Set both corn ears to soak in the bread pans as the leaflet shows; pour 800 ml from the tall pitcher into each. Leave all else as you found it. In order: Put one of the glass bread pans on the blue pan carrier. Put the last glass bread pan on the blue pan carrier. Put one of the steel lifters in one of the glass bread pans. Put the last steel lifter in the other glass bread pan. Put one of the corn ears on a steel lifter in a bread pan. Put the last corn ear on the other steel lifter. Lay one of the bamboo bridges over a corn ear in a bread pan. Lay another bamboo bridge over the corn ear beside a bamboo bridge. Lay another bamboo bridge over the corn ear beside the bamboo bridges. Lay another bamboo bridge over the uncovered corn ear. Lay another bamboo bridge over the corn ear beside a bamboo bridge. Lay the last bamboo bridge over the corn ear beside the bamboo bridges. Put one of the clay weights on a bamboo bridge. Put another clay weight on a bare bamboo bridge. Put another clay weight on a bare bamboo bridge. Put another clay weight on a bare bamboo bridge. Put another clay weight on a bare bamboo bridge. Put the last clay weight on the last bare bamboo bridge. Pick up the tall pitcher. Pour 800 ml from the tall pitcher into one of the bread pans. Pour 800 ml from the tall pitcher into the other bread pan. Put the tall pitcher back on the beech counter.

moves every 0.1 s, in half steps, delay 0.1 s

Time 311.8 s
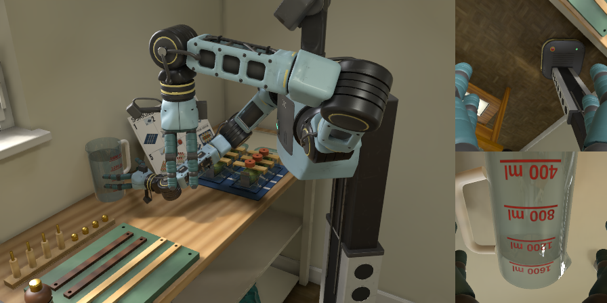C524 R401677601416500555445500416112t518422624i519578624m481578624r481422624e505645611 L476591435500600500491500600112t519566631i519434631m481434631r481566631e548552413

R455498530
R453498531
R454498533
R458498531
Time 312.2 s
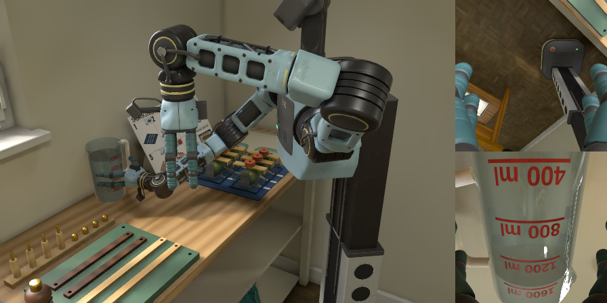C524 R394677606416500555445500416112t518422624i519578624m481578624r481422624e501643608 L476591435500600500491500600112t519566631i519434631m481434631r481566631e548552413

R463498528
R476498518
hold
R498498504
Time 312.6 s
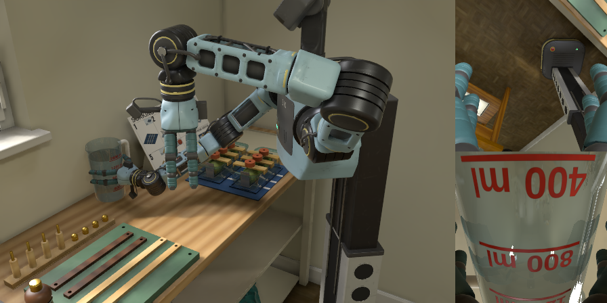C524 R387678610416500555445500416112t518422624i519578624m481578624r481422624e496641604 L476591435500600500491500600112t519566631i519434631m481434631r481566631e548552413

Rt500507504i500494504m500493504r500507504
Rt500513507i500488507m500487507r500513507
Rt500512506r500513506
Rt500511503i500489504m500489504r500511504
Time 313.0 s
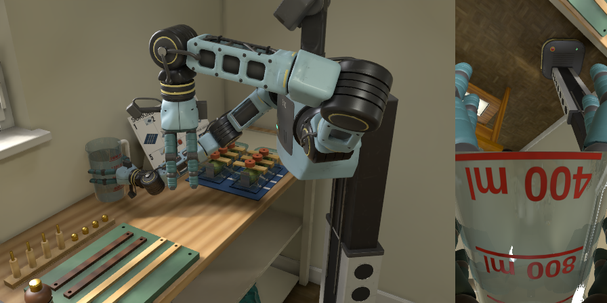C524 R386677611416500555445500416112t518428628i519573627m481573627r481427627e496640603 L476591435500600500491500600112t519566631i519434631m481434631r481566631e548552413

Rt500497499i500489502m500502499r500497499
Rt500513504i500485505m500485505r500514505
Rt500527506i500468506m500465507r500534507
Rt500539505i500454504m500450504r500553505
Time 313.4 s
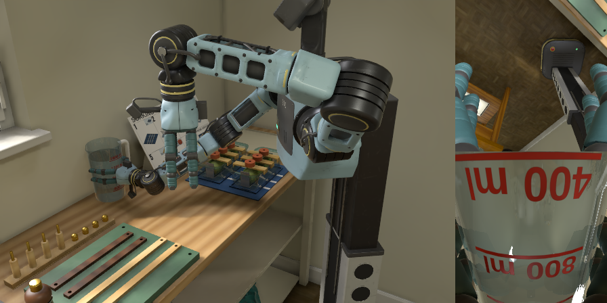C524 R386677611416500555445500416112t518433630i519565630m481568629r481430629e496640603 L476591435500600500491500600112t519566631i519434631m481434631r481566631e548552413

Ri500452503m500450503
Ri500451503r500548503
hold
hold
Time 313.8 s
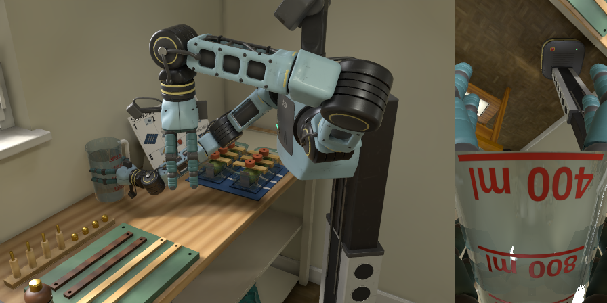C524 R387677610416500555445500416112t518437631i519565630m481566630r481435630e496641603 L476591435500600500491500600112t519566631i519434631m481434631r481566631e548552413

R501482502
R503464501500498500500
R514442492501494502500
R533424481499490503500
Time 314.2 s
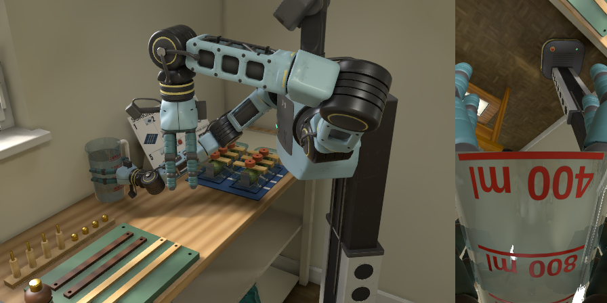C524 R386677610416501554446501416112t519437631i519565630m481566630r481435630e497641605 L476591435500600500491500600112t519566631i519434631m481434631r481566631e548552413

R561416462499486503500
R581406449501480502500e546484584
R590408439502476503500e547478582
R591412438502474503500e545474574
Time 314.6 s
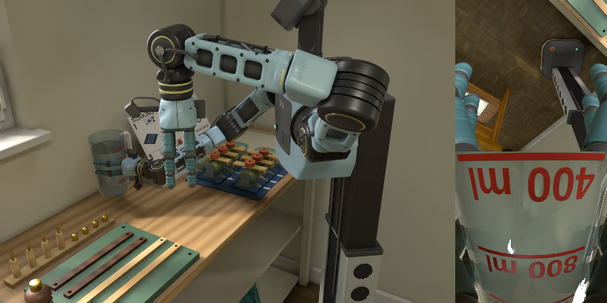C524 R394666606412502548452500412112t519437631i519565630m481566630r481435630e504640618 L476591436500600500491500600112t519566631i519434631m481434631r481566631e548552412

R590420437502474503500e541474564
R591422438502474503500e536472555
R586426441500476504500e531472547
R579432448500480504500e524474537
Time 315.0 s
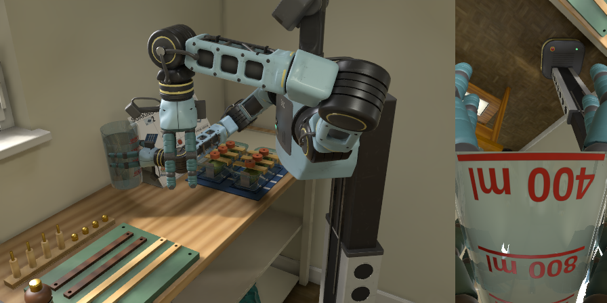C524 R409655595406502534466500406112t519437631i519565630m481566630r481435630e512635630 L476591436500600500491500600112t519566631i519434631m481434631r481566631e548552413

R561444458500484504500e517478525
R547456469502488503500e510484517
R527468480502492503500e505490509
Re500496504
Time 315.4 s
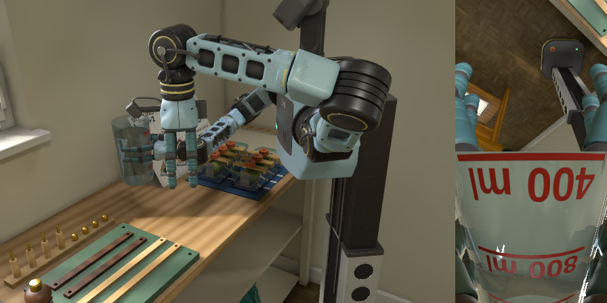C524 R420647587403501524476500403112t519437631i519565630m481566630r481435630e516631636 L476591435500600500491500600112t519566631i519434631m481434631r481566631e548552413

R506484494499498503500
R503488498
hold
hold
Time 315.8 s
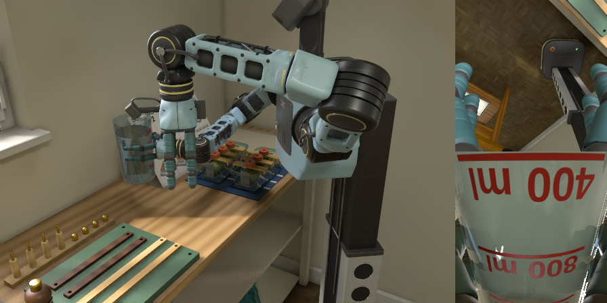C524 R421645586403501522478500403112t519437631i519565630m481566630r481435630e516631637 L476591435500600500491500600112t519566631i519434631m481434631r481566631e548552413

B499498497
B497494488
B494487476
B490480463
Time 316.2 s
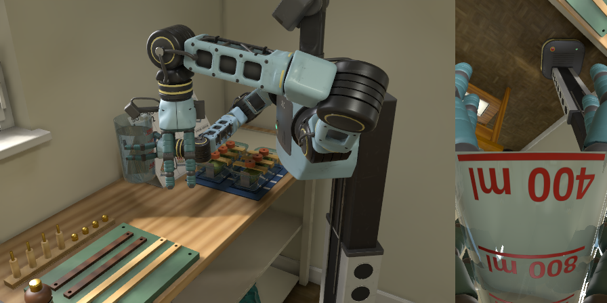C524 R422645588403500524476500403112t519437631i519565630m481566630r481435630e518631638 L475591437500600500493500600112t519566631i519434631m481434631r481566631e547552414

B486474452
B483469443
R509492506 B481465435
B480462429
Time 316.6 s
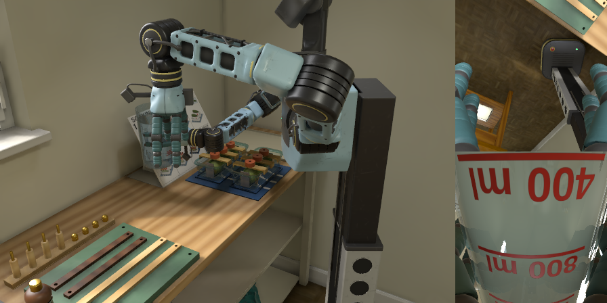C524 R437645619407500537463500407112t519437631i519565630m481566630r481435630e539631655 L468591462500600500507500600112t519566631i519434631m481434631r481566631e536552429

B479460426
B478460425
B478461427
B480463430
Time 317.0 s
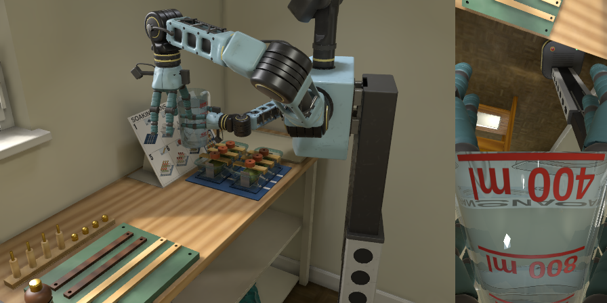C524 R469645663418500557443500418112t519437631i519565630m481566630r481435630e577631675 L464591503500600500529500596112t519566631i519434631m481434631r481566631e523552455

B482466435
B484469443
B486474453
B490480464
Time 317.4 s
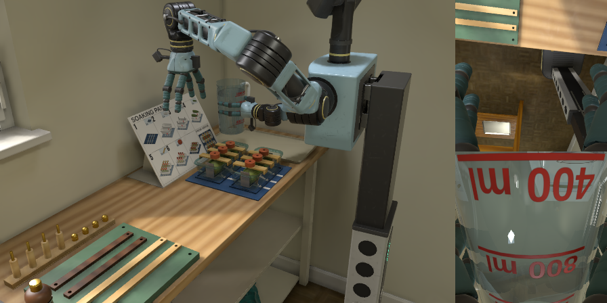C524 R506645696430500572428500430112t519437631i519565630m481566630r481435630e613631685 L470591540500600500547500588112t519566631i519434631m481434631r481566631e517552480

B493487475
B497494488
hold
hold
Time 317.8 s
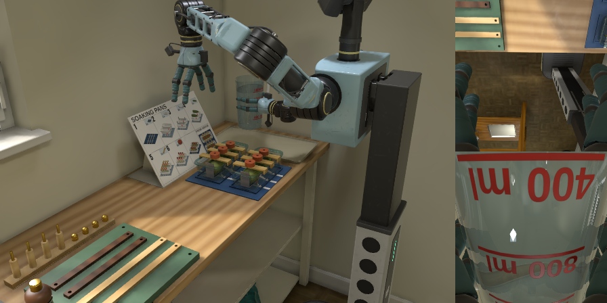C524 R523645707437500577423500437112t519437631i519565630m481566630r481435630e628631687 L474591554500600500554500584112t519566631i519434631m481434631r481566631e516552491

hold
hold
hold
R518500494503496497500
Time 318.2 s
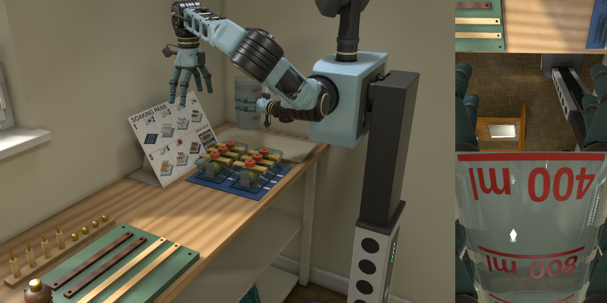C524 R521645705436500577423500436112t519437631i519565630m481566630r481435630e628631687 L472591553500600500554500584112t519566631i519434631m481434631r481566631e516552491

R525508487507492494500
R536518480511488489500
R544524477515486489500
R551528476516486487500
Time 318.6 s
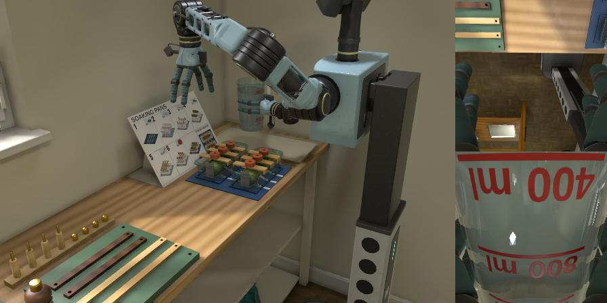C524 R524647704433500575425504434112t519437631i519565630m481566630r481435630e631629688 L473591553500600500554500584112t519566631i519434631m481434631r481566631e516552491

R553530476516484487500
R553530476517484485500
R550532478517484485500
R550532478517486485500
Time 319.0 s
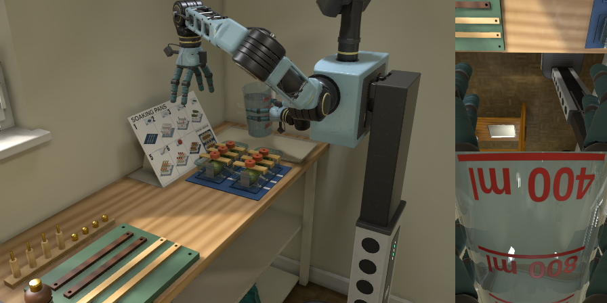C524 R533654701427499568433516428112t519437631i519565630m481566630r481435630e639624688 L473591553500600500554500584112t519566631i519434631m481434631r481566631e516552491

R550530478518486488500
R551530476518486488500
R551530476518484488500
R551532476518484488500
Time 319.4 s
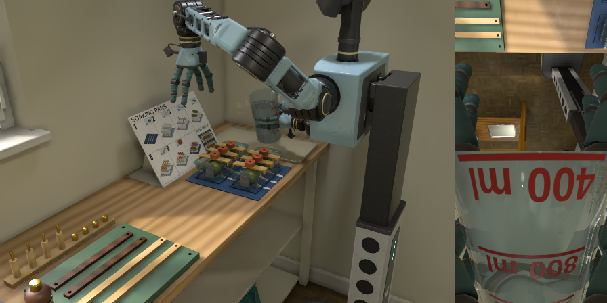C524 R541660697421499561441528424112t519437631i519565630m481566630r481435630e644619689 L473591553500600500554500584112t519566631i519434631m481434631r481566631e516552491

R550530478519484491500t500539501i500446502m500445503r500553503
R543526479516486492500
R535518484514490493500
R522508488
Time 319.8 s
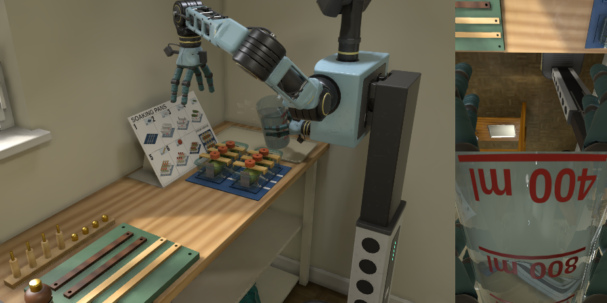C524 R549666694415498553450538422111t519438631i519566630m481567630r481436631e647616688 L473591553500600500554500584112t519566631i519434631m481434631r481566631e516552491

R512500492506498496500t499539501i500444502r500554502
hold
hold
R502492496502500501500
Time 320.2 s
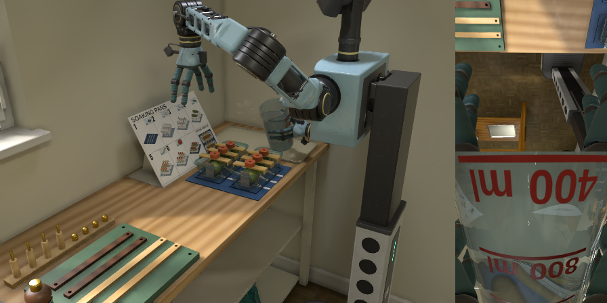C524 R551669693414499551453542422111t519439630i519566630m481567630r481436631e648616688 L473591553500600500554500584112t519566631i519434631m481434631r481566631e516552491

Rt499538501i500445502m500445503r500552502
hold
hold
R497490497507500499500t500537501i500447502m500447503r500551502
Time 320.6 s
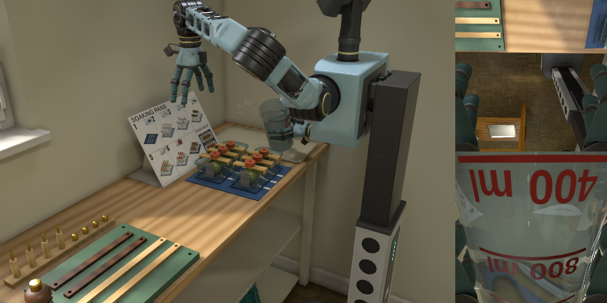C524 R551669693414499551453542422111t519439630i519566630m481567630r481436631e648616688 L473591553500600500554500584112t519566631i519434631m481434631r481566631e516552491

R494490498514500497500
R496490498518500494500t499536501i500448502m500448503r500549502
R500492500518500494500t499535502i500449503m500449504r500548503
R503494499516500492500t499534502i500451503m500450504r500547503
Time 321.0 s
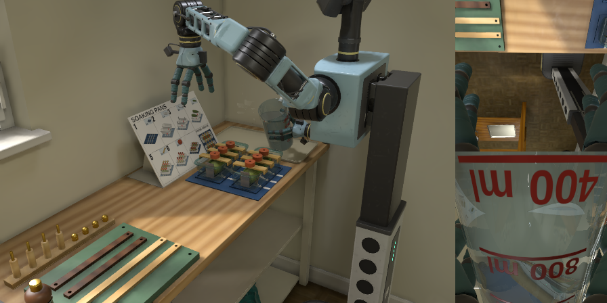C524 R551669693414497551454547425111t519439630i519566630m481567630r481436631e648616688 L473591553500600500554500584112t519566631i519434631m481434631r481566631e516552491

R504494500516500492500t499533502i500452503m500452504r500545503
R508496506522500488500i500453504m500453505r500544504
R511498511526500485500t499532502i500454504r500543503
R511498515525500487500t499531502i500455504m500454505r500542503
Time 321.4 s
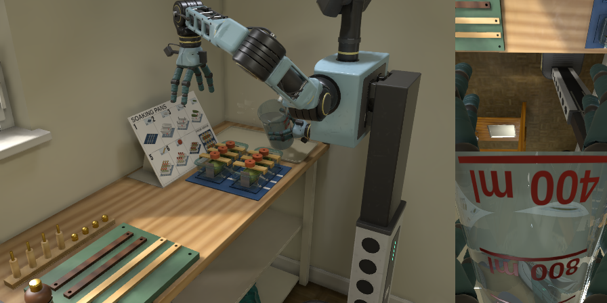C524 R551669694414497551457556429111t519439630i519566629m481568629r481436631e648616688 L473591553500600500554500584112t519566631i519434631m481434631r481566631e516552491

R510496513520500489500m500455505
R508494508514500493500t500530502i500456505m500456506r500540504
R504494500510500496500
R503494497508500497500t499528502i500458505m500457506r500537504
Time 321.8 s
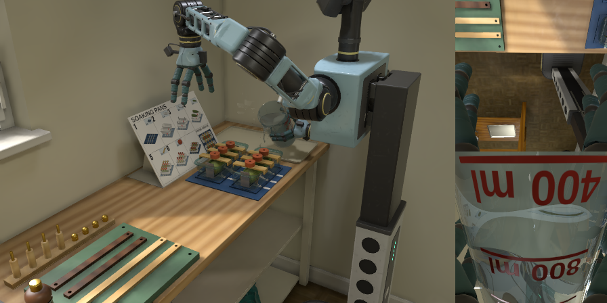C524 R553670697414497550461567437111t519440630i519567629m481568629r481437631e648615688 L473591553500600500554500584112t519566631i519434631m481434631r481566631e516552491

R502492494508500497500i500459505m500459506
R502492496t499527502r500536504
R502494496506500496500t499531502i500454505m500453506r500542503
R502494496508500497500t499537501i500445503m500444504r500551501
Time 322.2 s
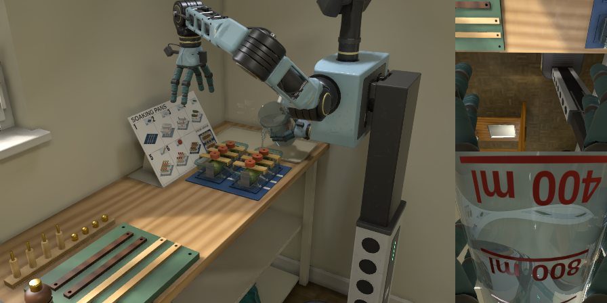C524 R553670697413497550462569439111t519440630i519567629m481569629r481437631e648615688 L473591553500600500554500584112t519566631i519434631m481434631r481566631e516552491

R502494496508500497500i500444502m500443503r500552500
R502494496508500497500
R502494496508500497500
R502494496508500497500t500533501i500450503m500449504r500546502
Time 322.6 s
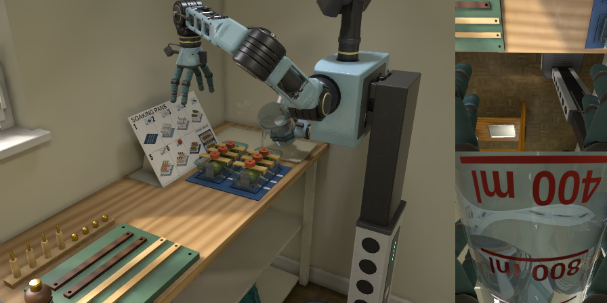C524 R553670697413497550463572441111t519440630i519567629m481569629r481438631e648615688 L473591553500600500554500584112t519566631i519434631m481434631r481566631e516552491

R502494496508500497500t500531502i500454505m500453506r500541503
R502496496509500495500t500528502i500457505m500457506r500538503
R502496496509500495500t499527502i500460506m500459506r500535504
R500496496508500497500t499526502i500461506m500461506r500533504
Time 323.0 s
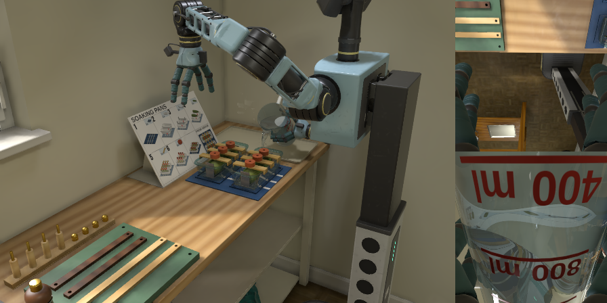C524 R553671697413497550465574443111t519440630i519567629m481569629r481438631e648615688 L473591553500600500554500584112t519566631i519434631m481434631r481566631e516552491

R500494496508500497500t499529502i500456505m500456506r500539503
R500494496t499536501i500446503m500445504r500549501
R500494496506500496500t499537500i500444502m500444503r500551500
R500494496506500496500
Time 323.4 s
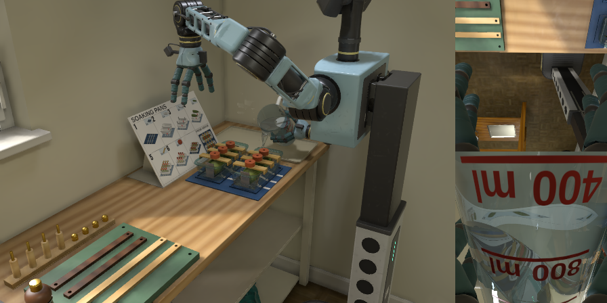C524 R553671697413497550466577446111t519440630i519568629m481569629r481438631e648616688 L473591553500600500554500584112t519566631i519434631m481434631r481566631e516552491

R498494495508500497500t500534501i500448503m500447504r500547501
Rt500530502i500454505m500454506r500540503
R498494495507500499500t499527502i500459505m500458506r500536503
R500494496506500496500t499525502i500462506m500462506r500532504
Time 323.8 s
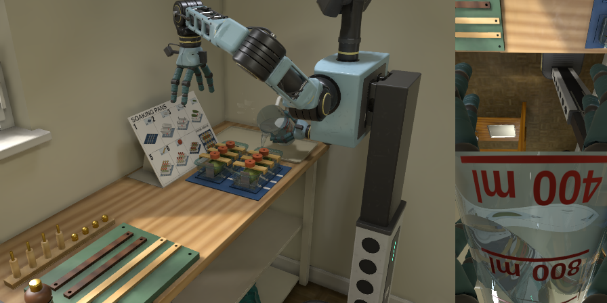C524 R552672697413497550467579447111t519440630i519568629m481569629r481438631e648616688 L473591553500600500554500584112t519566631i519434631m481434631r481566631e516552491

R500496496506500496500t499523502i500464506m500464507r500530504
R500496496506500496500t499526502i500459506m500459507r500535504
R500496496507500499500t499534501i500447503m500446504r500547501
R500494496507500499500t500535501i500445503m500445504r500549501
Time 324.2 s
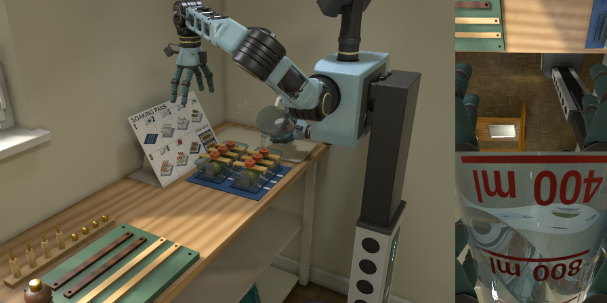C524 R552672696413497549469580449111t519441630i519568628m481569628r481438631e647617688 L473591553500600500554500584112t519566631i519434631m481434631r481566631e516552491

R500494496508500497500
R500494496t500531501i500453504m500452505r500541502
R500496496506500496500t499527502i500458505m500458506r500536503
R500496496t499524502i500462506m500462507r500532504
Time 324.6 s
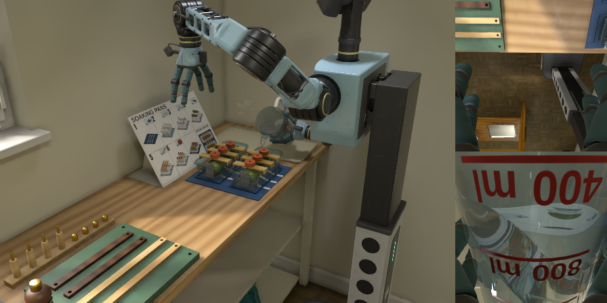C524 R551672696413497549469582451111t519441630i519568628m481569628r481438631e647617688 L473591553500600500554500584112t519566631i519434631m481434631r481566631e516552491

R500496496505500498500t499522502i500465506m500465507r500528504
R499494493505500498500t499521502i500467506m500467507r500526504
R499494493508500497500t499529502i500455505m500454506r500539503
Rt499534501i500447504m500447505r500546501
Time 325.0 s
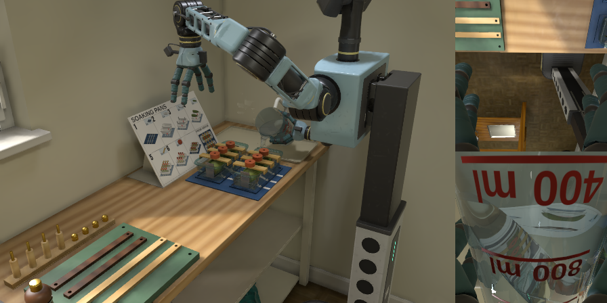C524 R551673696413497549470583452112t519441630i519568628m481570628r481438631e647618688 L473591553500600500554500584112t519566631i519434631m481434631r481566631e516552491

R500496496506500496500r500547501
R500496496505500498500
R500496496505500498500r500546501
R500496496505500498500
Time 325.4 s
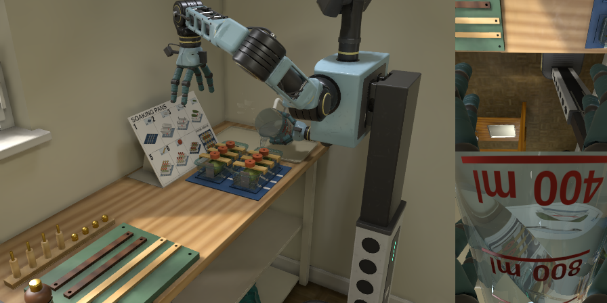C524 R551673696413497549471584454111t519441630i519568628m481569628r481439632e647618688 L473591553500600500554500584112t519566631i519434631m481434631r481566631e516552491

R500496496506500496500
hold
R500494496505500498500
R498494495507500499500
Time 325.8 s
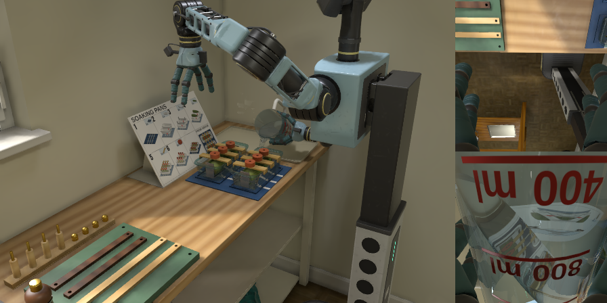C524 R550674696413497549472585456111t519441630i519568628m481569628r481439632e647619687 L473591553500600500554500584112t519566631i519434631m481434631r481566631e516552491

R498496495
R500496496506500496500
R500496496506500496500
R500496496508500497500
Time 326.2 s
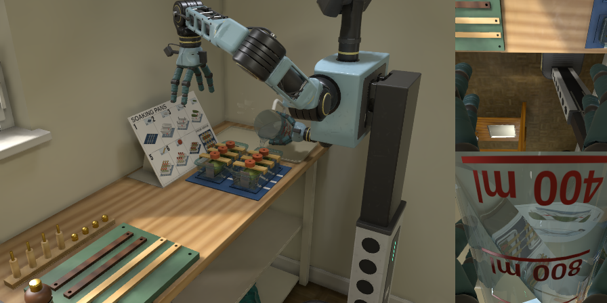C524 R550674695413497549473586457111t519441630i519568628m481569628r481439632e646619687 L473591553500600500554500584112t519566631i519434631m481434631r481566631e516552491

R500498496508500497500
R500498496508500497500t500533501i500449504m500448505r500545501
R500496496506500496500
hold
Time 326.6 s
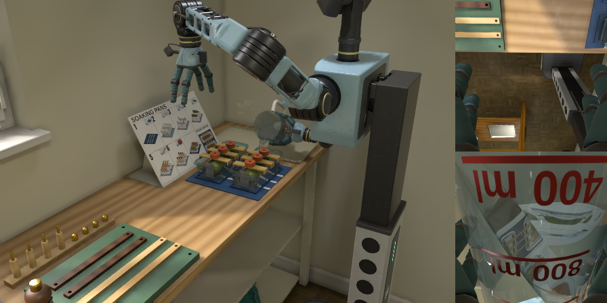C524 R550674695413497549474588460111t519441630i519568628m481569628r481439631e646620687 L473591553500600500554500584112t519566631i519434631m481434631r481566631e516552491

R500494496
hold
hold
hold
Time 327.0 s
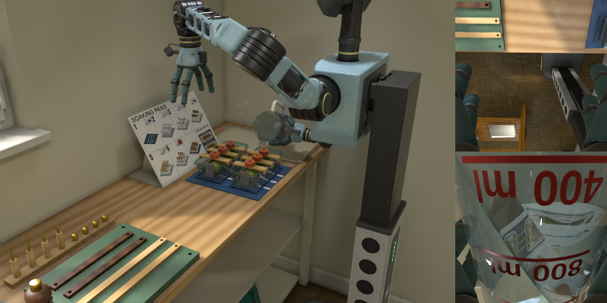C524 R549675695413497549475588460111t519441630i519568628m481569628r481439631e646620687 L473591553500600500554500584112t519566631i519434631m481434631r481566631e516552491

R501496492504500500500
R498498488
R498500488505500498500
hold
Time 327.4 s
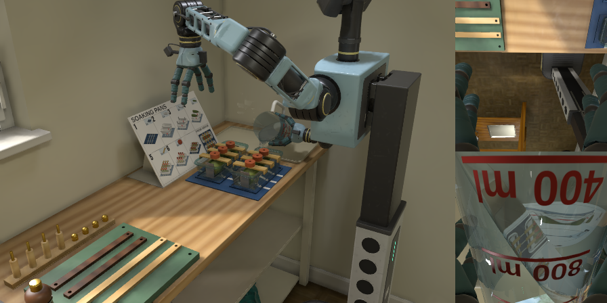C524 R549675695413497549475589461111t519441630i519568628m481569628r481439631e646621687 L473591553500600500554500584112t519566631i519434631m481434631r481566631e516552491

R500498496506500496500
hold
R502496496
hold
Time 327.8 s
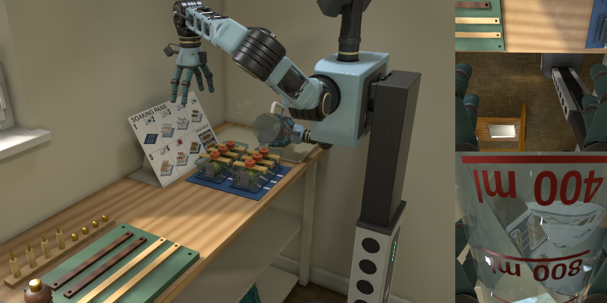C524 R549676694413497549476589462111t519441630i519568628m481569628r481439631e646622687 L473591553500600500554500584112t519566631i519434631m481434631r481566631e516552491

R500496494
R500496494504500500500
hold
R500494496505500498500
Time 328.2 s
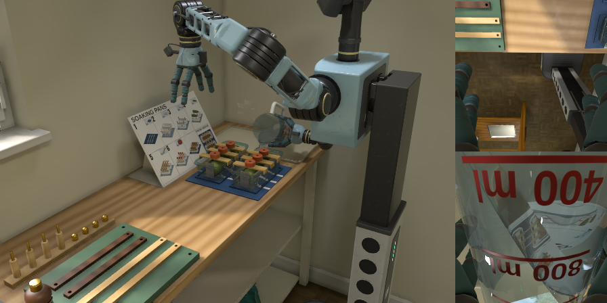C524 R549676694413497549476590463111t519441630i519568628m481569628r481439631e646622687 L473591553500600500554500584112t519566631i519434631m481434631r481566631e516552491

R500494496
hold
R500496496
R500496494
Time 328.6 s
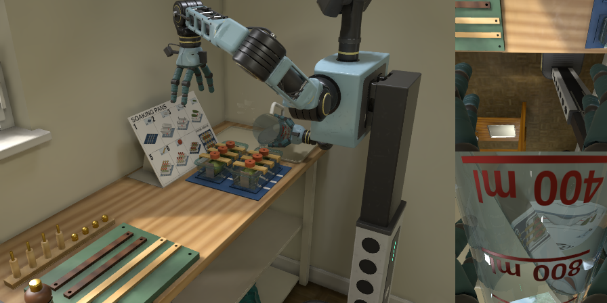C524 R549676693413497549477590464111t519441630i519568628m481569628r481439631e645622686 L473591553500600500554500584112t519566631i519434631m481434631r481566631e516552491

hold
R502496494505500498500
R502496496
R500494496
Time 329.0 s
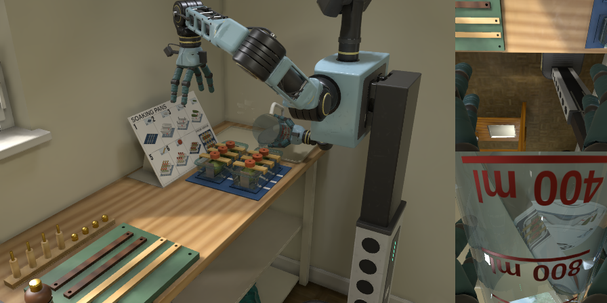C524 R548676693413497549477590464111t519441630i519568628m481569628r481439631e645622686 L473591553500600500554500584112t519566631i519434631m481434631r481566631e516552491

R498490490497500501500
R495486485491500505500
R498482484485500509500
R503480488482500512500
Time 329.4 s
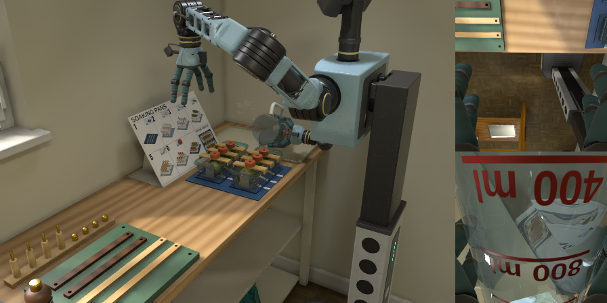C524 R548676692413497549476590462111t519441630i519568628m481569628r481439631e645623686 L473591553500600500554500584112t519566631i519434631m481434631r481566631e516552491

R507480494483500510500
R508484497485500509500
R505486498491500507500t499528502i500456506m500456506r500537503
R503490497496500505500t499524502i500462506m500462507r500531504
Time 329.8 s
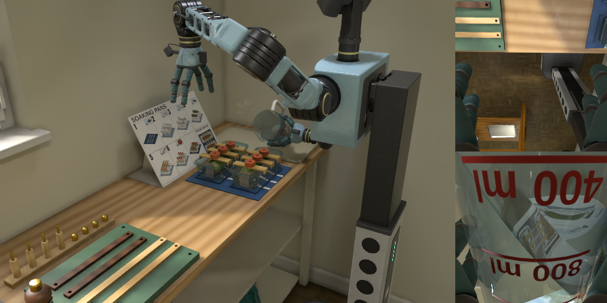C524 R548673691413497550471583453111t519441630i519568628m481569628r481439631e646621687 L473591553500600500554500584112t519566631i519434631m481434631r481566631e516552491

Rt499522502i500466506m500466507r500527504
R500492500t500524502i500462506m500462507r500531504
R488494508t500532501i500450504m500450505r500544502e489498506
R475494518t500534501i500448504m500448505r500546501
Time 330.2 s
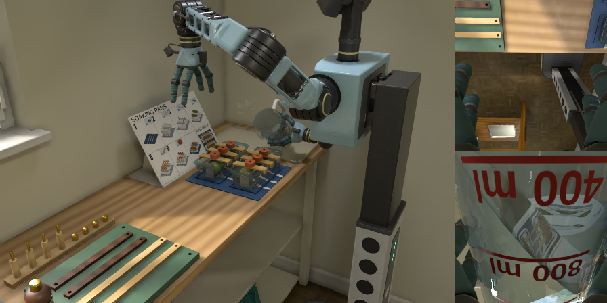C524 R549673691413497550468581450111t519441630i519568628m481570628r481438631e646621687 L473591553500600500554500584112t519566631i519434631m481434631r481566631e516552491

R461496527
R453496535505500498500t499528502i500456505m500456506r500537503
R448496537t499524502i500462506m500462506r500531503
R447494539506500496500t499522503i500466507m500466507r500527504
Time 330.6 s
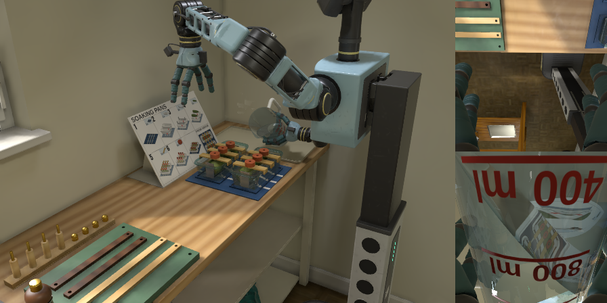C524 R543673695413497550468581450111t519441630i519568628m481569628r481438631e643623687 L473591553500600500554500584112t519566631i519434631m481434631r481566631e516552491

R447496539t499520503i500469507m500469507r500524504
R449494540t499518503i500471507m500471507r500522504
R453496535503500497500i500472507m500472507r500521504
R462494530505500498500
